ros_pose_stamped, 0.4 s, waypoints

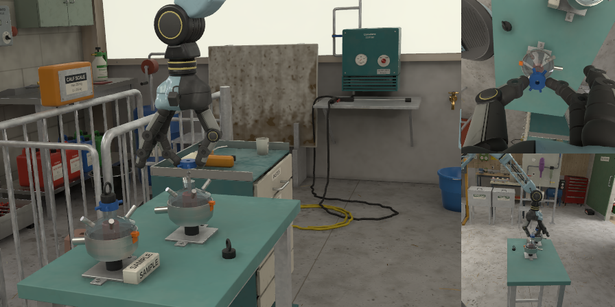R 698 -266 1020, 0 0 -100, 97 -24 0, 30, tips 0 -29 175, 30 95 176, 0 24 177, -30 106 171. Camera 648 967 1302, -3 -97 -22, -100 4 -4
pose: {position: {x: 0.6983, y: -0.2657, z: 1.0196}, orientation: {x: 0.787, y: 0.617, z: 0.000, w: 0.002}}
gripper: {position: 0.0301}
thumb: {thumb_x: 0.0000, thumb_y: -0.0295, thumb_z: 0.1754}
index: {index_x: 0.0303, index_y: 0.0950, index_z: 0.1765}
middle: {middle_x: 0.0000, middle_y: 0.0240, middle_z: 0.1775}
ring: {ring_x: -0.0303, ring_y: 0.1061, ring_z: 0.1715}

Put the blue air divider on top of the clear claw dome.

pose: {position: {x: 0.6996, y: -0.2639, z: 1.0152}, orientation: {x: 0.773, y: 0.634, z: 0.002, w: -0.004}}
gripper: {position: 0.0156}
thumb: {thumb_x: 0.0000, thumb_y: -0.0216, thumb_z: 0.1734}
index: {index_x: 0.0303, index_y: 0.0953, index_z: 0.1764}
middle: {middle_x: 0.0000, middle_y: 0.0121, middle_z: 0.1737}
ring: {ring_x: -0.0303, ring_y: 0.1057, ring_z: 0.1717}
